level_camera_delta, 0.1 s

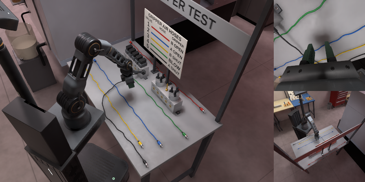R -45 1103 1046, 17 98 5, 21 2 -98, 32. Base. Camera 1227, 0 75 67, 100 0 0

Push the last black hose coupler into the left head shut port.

R510501448499516500500 B500500500
